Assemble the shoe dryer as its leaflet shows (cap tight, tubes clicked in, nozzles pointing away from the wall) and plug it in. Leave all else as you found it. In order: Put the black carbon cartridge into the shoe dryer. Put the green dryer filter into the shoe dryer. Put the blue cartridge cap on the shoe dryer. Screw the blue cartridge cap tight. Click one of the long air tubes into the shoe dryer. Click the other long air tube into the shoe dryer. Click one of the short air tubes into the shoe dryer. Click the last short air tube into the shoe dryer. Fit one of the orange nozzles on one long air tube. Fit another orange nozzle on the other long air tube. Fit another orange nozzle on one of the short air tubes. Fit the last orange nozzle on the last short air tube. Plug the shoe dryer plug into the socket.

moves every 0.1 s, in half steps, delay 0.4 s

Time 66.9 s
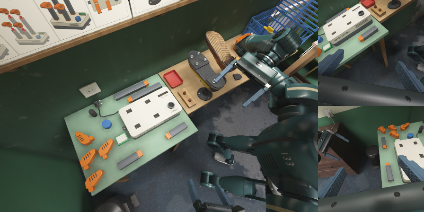C564 R561610314433551446439503579110e609637395 L543650246486561578590541484110e572674161

hold
R500498500 L500498500
R500490500e500490500 L500490500e500490500
R500480500e500478500 L500480500e500480500
R500470500e500470500 L500470500e502470500
R500462500e500462500 L500462500e500462500
R500454500e498456498 L500454500e498454498
R500450500e498452496 L500450500e496450498
R500452500e498454498 L500452500e496452498
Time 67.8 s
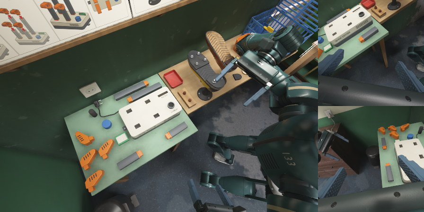C564 R561607314433551446439503579110e609633395 L543646246486561578590541485110e572670161

R500460500e500460500 L500460500e500460500
R500462500e500462500 L500462500e500462500
R500462500e500462500 L500462500e500464500
R500464500e500464500 L500464500e500466502
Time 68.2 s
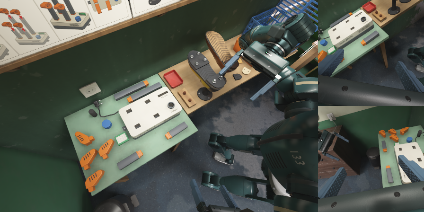C564 R561596314433551446439503579110e608622394 L543636246486561578590541485110e571659160

R500462500e500462500 L500462500e500462500
R500462500e500462500 L500462500e500462500
R500462500e500462500 L500462500e500462500
R500464500e500462500 L500462500e500464500
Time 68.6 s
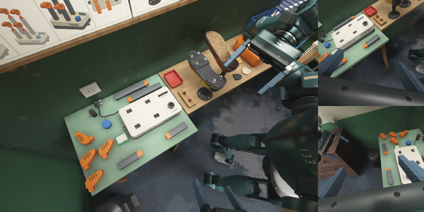C564 R561589314433551446439503579110e608616394 L543629246486561578590541485110e571653160

R500464500e500464500 L500464500e500464500
R500464500e500464500 L500464500e500464500
R500464500e500464500 L500464500e502464500
R500462500e500462500 L500462500e502462500
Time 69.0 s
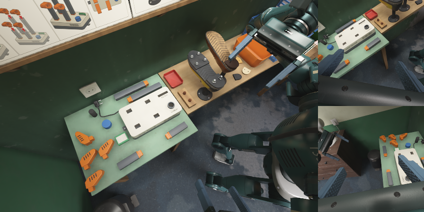C564 R561579314433551446439503579110e608606394 L543619246486561578590541485110e571642160

R500460500e500460500 L500460500e500462500
R500460500e500460500 L500462500e500462500
R500462500e502462500 L500464500e500462500
R500466500e500464500 L500464500e500464500
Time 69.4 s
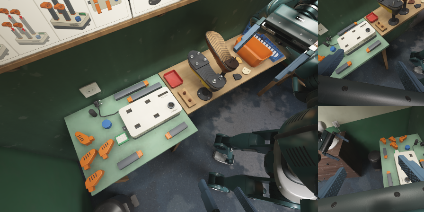C564 R561571314433551446439503579110e608597394 L543611246486561578590541485110e572634160

R500464500e500464500 L500462500e500462500
R500462500e500462500 L500462500e500462500
R500464500e500464500 L500464500e500464502
R500468500e502466502 L500468500e502468502
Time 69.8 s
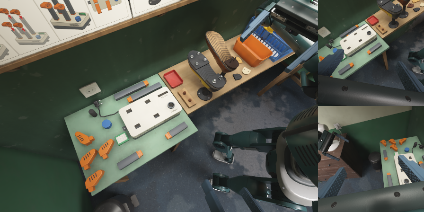C564 R561563314433551446439503579110e608589394 L543603246486561578590541484110e572626160

R500474500e504470504 L500476500e506474503
R500484500e502482502 L500484500e504484502
hold
hold
